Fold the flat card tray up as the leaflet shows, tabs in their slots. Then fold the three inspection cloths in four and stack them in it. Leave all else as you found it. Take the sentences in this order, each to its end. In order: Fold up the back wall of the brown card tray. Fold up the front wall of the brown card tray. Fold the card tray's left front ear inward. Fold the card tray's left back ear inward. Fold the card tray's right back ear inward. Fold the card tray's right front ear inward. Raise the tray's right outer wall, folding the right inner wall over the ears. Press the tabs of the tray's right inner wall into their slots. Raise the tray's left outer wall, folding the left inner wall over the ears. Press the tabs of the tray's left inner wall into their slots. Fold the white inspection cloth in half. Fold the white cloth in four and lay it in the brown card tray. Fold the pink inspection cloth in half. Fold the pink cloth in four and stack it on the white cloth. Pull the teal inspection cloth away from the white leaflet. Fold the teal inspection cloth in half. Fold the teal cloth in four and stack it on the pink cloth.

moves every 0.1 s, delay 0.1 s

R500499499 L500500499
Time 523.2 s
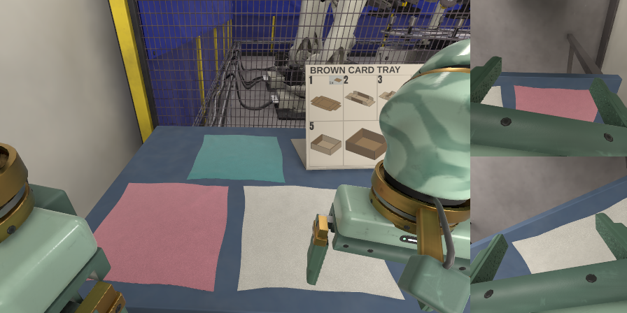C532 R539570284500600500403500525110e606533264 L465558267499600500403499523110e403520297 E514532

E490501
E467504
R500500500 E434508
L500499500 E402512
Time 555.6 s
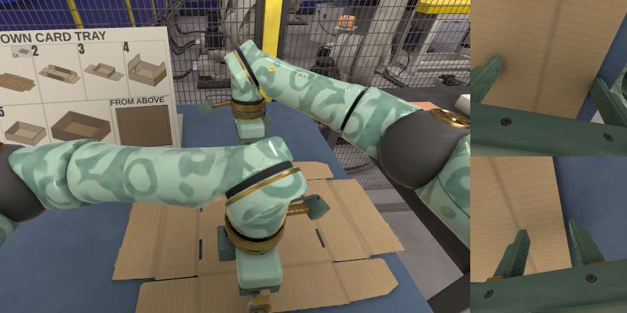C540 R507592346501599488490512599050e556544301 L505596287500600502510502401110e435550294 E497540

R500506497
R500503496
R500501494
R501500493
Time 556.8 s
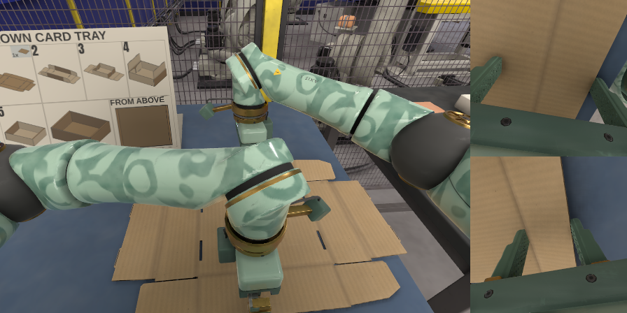C540 R508591342501599487490513599053e560544301 L505596287500600502510502401110e435550294 E497540

R499487489491499499500
R500488488491500499500
R500489487491500500500
R500491486492500500500
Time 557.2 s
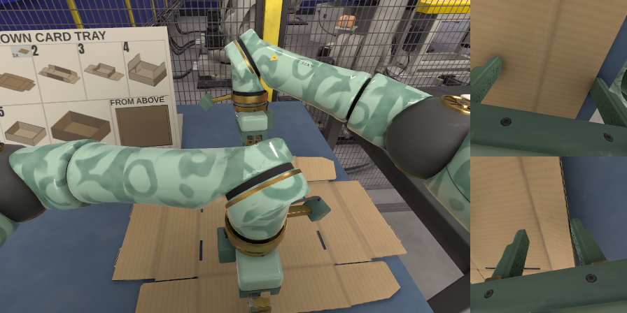C540 R508586340503597476490524597052e556539300 L505596287500600502510502401110e435550294 E497540

R500492485493499499500
R500495484494499499500
R500498483496500500500e509505501
R501499484496500500500e511507500
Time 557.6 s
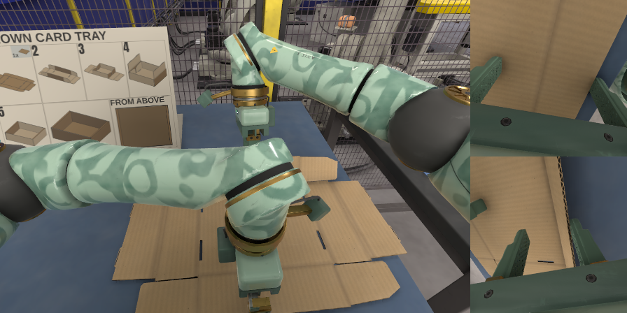C540 R508582335504595468490532594051e556537300 L505596287500600502510502401110e435550294 E497540

R502499484
R501500484496500500500
R501501485496500500500
R501502487
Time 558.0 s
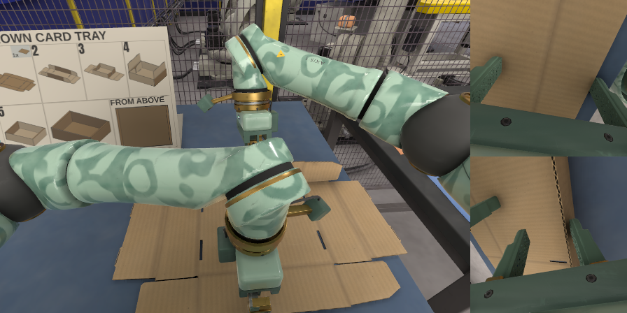C540 R509582329504594465491535593051e561539301 L505596287500600502510502401110e435550294 E497540

R500502489
R500502493
R500501496
hold
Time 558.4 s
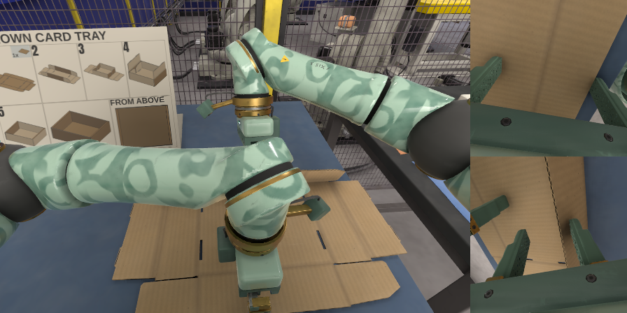C540 R509582325504593464491536593051e564540301 L505596287500600502510502401110e435550294 E497540

hold
R499500505504500500500
R498500511509500501500
R498500513510499502500
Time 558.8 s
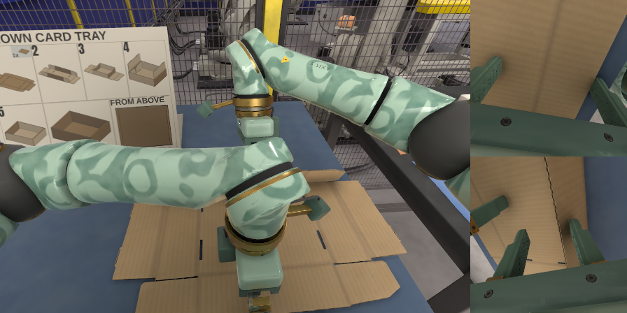C540 R509582326504594466491534594050e564540301 L505596287500600502510502401110e435550294 E497540

R498500512510499501500
R498499508
R499499503502500500500
hold
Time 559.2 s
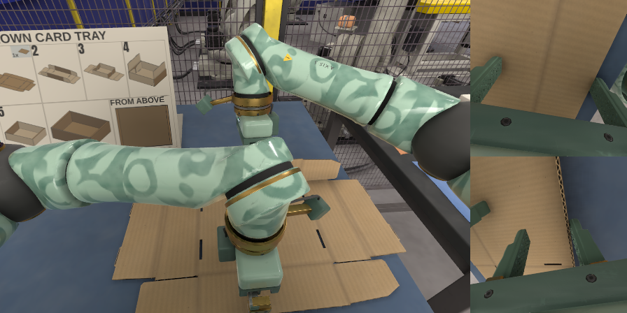C540 R508582331503598479490521597050e565540301 L505596287500600502510502401110e435550294 E497540

hold
R501499493495500500500
R502499487490500500500
R501500485490500499500
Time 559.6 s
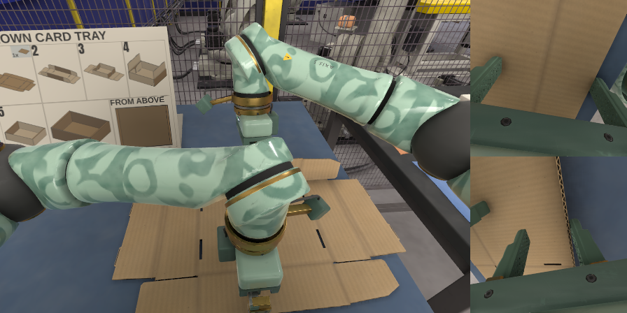C540 R509582330503597477490523597051e565540301 L505596287500600502510502401110e435550294 E497540

R501501486491500499500
R501502486492500499500
R501504487494500499500
R501505488
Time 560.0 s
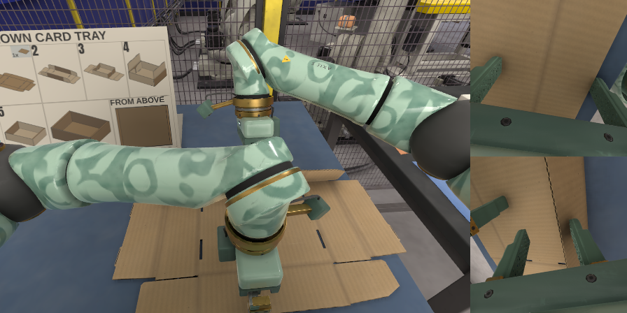C540 R509583324504593464491536593051e564540301 L505596287500600502510502401110e435550294 E497540

R501504490
R500503494
R500501498
R499497504501500500500
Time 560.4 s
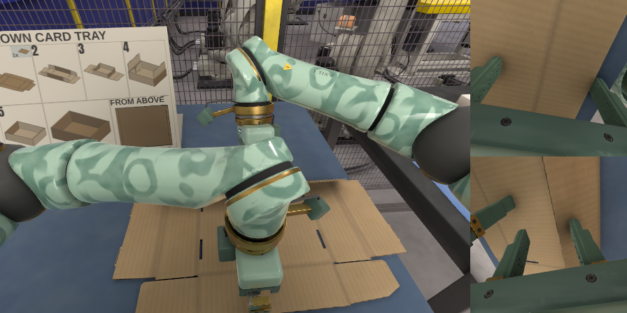C540 R509584321504593462491538592050e566542301 L505596287500600502510502401110e435550294 E497540

R499494511505500501500
R498495516509499501500e498499500
R498498518512499501500
R498501518514500502500
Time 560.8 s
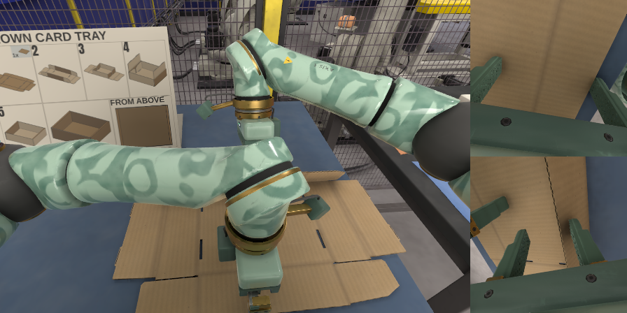C540 R509582325503595469490531595050e565541301 L505596287500600502510502401110e435550294 E497540

R499503515513500502500
R499503509508500501500
hold
hold
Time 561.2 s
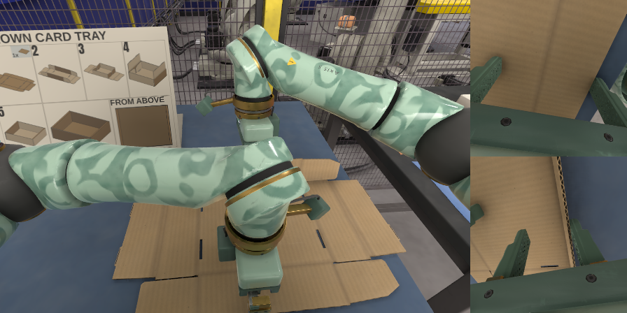C540 R508583332501599486490514598050e567543301 L505596287500600502510502401110e435550294 E497540

hold
R501498492494500499500
R502497484489500498500
R502498481488500499500
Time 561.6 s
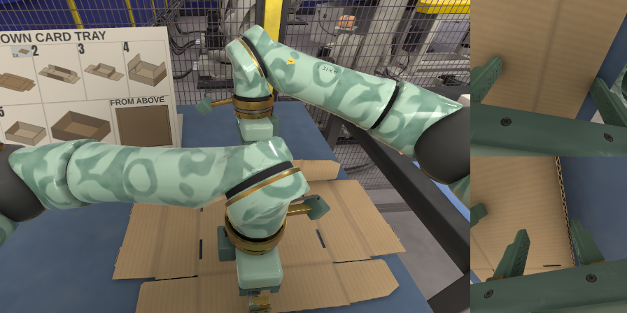C540 R508583329502598480490520598050e567542301 L505596287500600502510502401110e435550294 E497540

R502500481489500499500
R502503484492500499500
R501505486495500500500
R501507488
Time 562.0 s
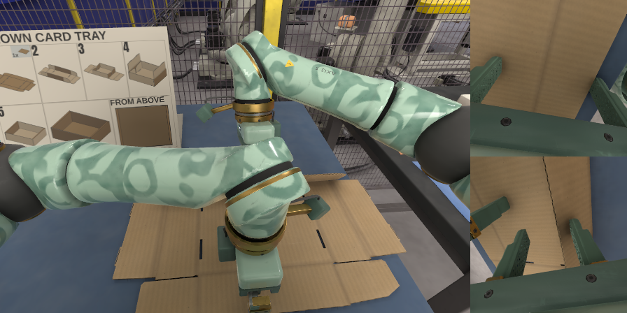C540 R509583322504595468490533594051e566542301 L505596287500600502510502401110e435550294 E497540

R501507489
R501508491
R501509491
R500508492
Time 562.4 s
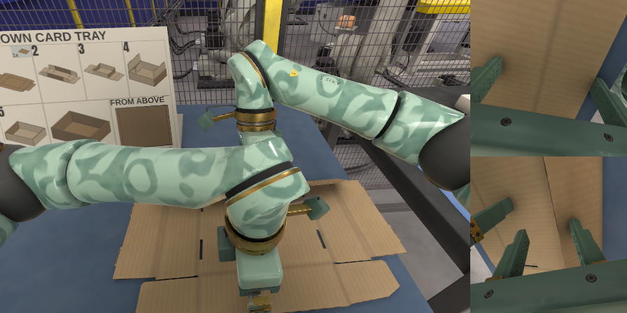C540 R510586320503595468491532594052e569545300 L505596287500600502510502401110e435550294 E497540

hold
hold
hold
hold
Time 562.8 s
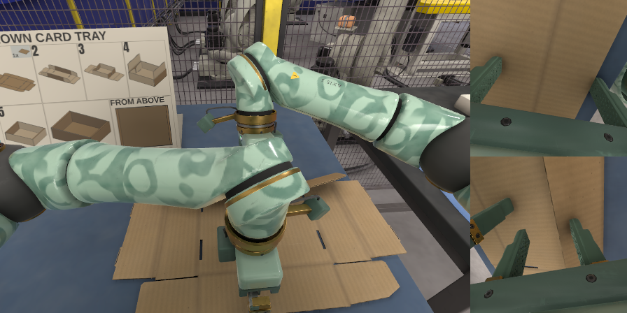C540 R510586319503595469491531594051e570545300 L505596287500600502510502401110e435551294 E497540

hold
hold
R500504496
R500498502
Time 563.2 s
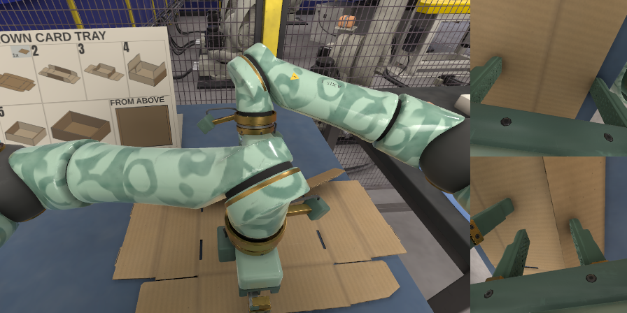C540 R510586319503595468491532594051e570546300 L505596287500600502510502401110e435550294 E497540

R499492508500499500500
R498491514505500500500
R498493518509500500500
R498496518511500501500e500500500
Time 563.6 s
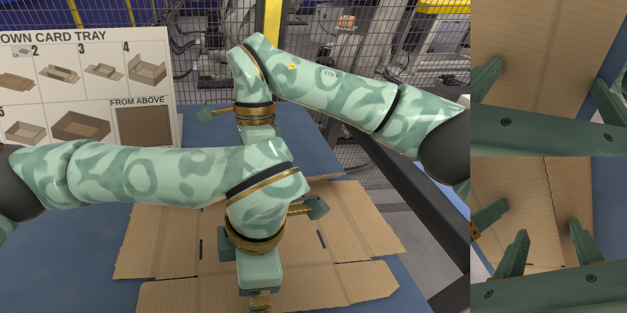C540 R509583324503596472490528596050e568543300 L505596287500600502510502401110e435550294 E497540

R498500516511500502500e502505500
R499503514510500501500e503505499
R499504512509500501500
R499503507506500501500
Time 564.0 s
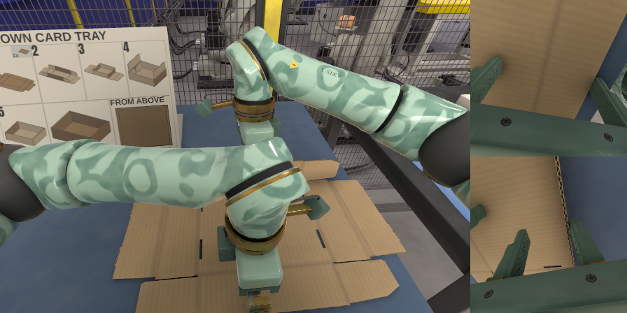C540 R508584330501599488490512599050e568543300 L505597287500600502510502401110e435550294 E497540

hold
hold
hold
R508503500501500500535 L500499500
R515506500503500500500 L500497500502500500500
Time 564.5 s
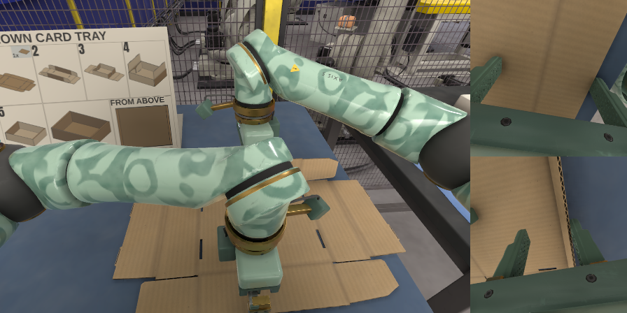C540 R508584332501600492490508599050e569544300 L505597287500600502510502401110e435550294 E497540

R517507500503499500500 L501495498502500500500
R515506500503499500500 L500493497502500500500
R509504500502500500500 L500494498e502499500
L500495498
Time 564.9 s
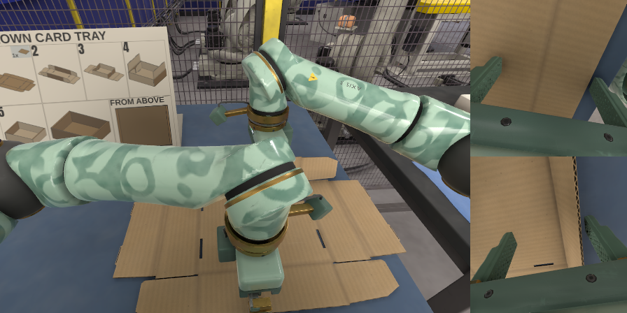C540 R515587332501600496489504599085e576547299 L505595287500600504510504401110e435549294 E497540

hold
hold
hold
hold
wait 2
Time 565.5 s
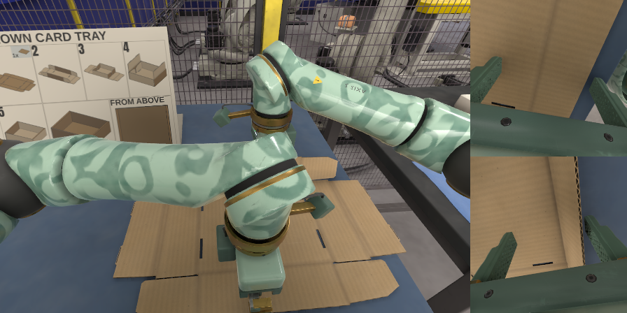C540 R516588332501600497490503599085e577547299 L505594286500600505510505401110e435549294 E497540

L501500499
hold
R501500499
hold
hold
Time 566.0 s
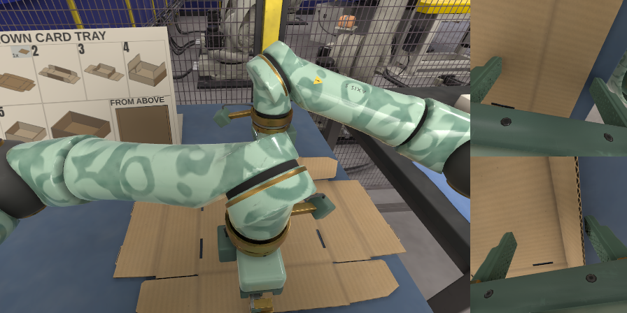C540 R516588332501600497490503599085e577547299 L506594286500600505510505401110e435549294 E497540

R500503498 L501499490502500500460
R500508497 L501499482503500501460
R500509496 L502500480502500501460
R500509496 L502502482501500500476
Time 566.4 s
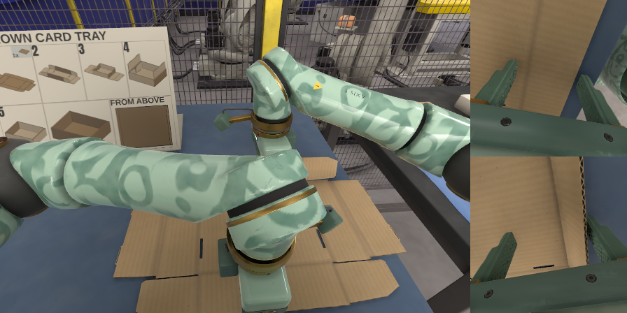C540 R516590331501600497490503599085e577548299 L506594281499600507510508401070e437549294 E497540

R500506497 L501504489
R501503497 L500505496
R501502495 L500505500
R500502493e505499499 L500504502
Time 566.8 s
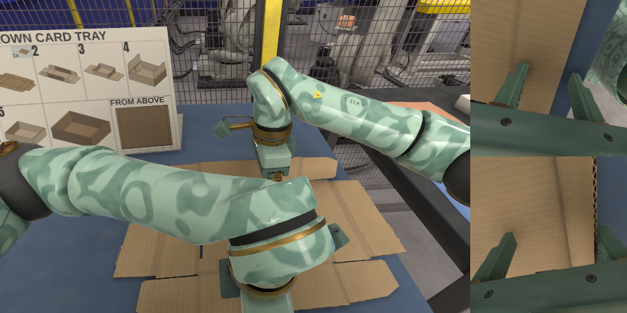C540 R516593330501600497490503599085e578550298 L506596278499600508510508401050e439550294 E497540

R500503491 L500502502
R501503490 L500501502
R501504492
R501505494
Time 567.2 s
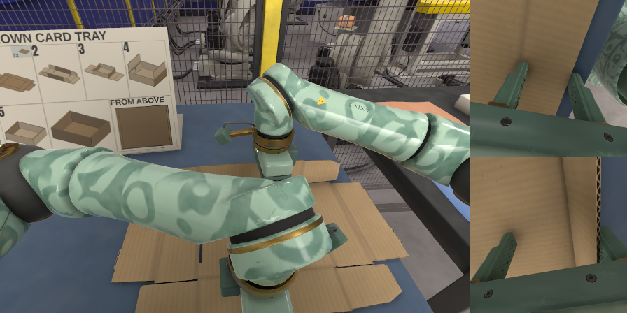C540 R516594327501600497490503599085e580551298 L506596278499600507510507401051e438551294 E497540

R500505497
R500504498 L499500503
L499500504
R500502499 L499500505
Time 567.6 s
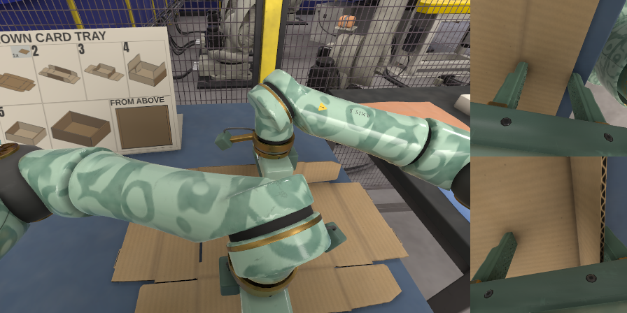C540 R516596326501600497490503599085e581552298 L506596279499600507510507401052e438551294 E497540

L499500507
L500500507
L500500507
L500499506
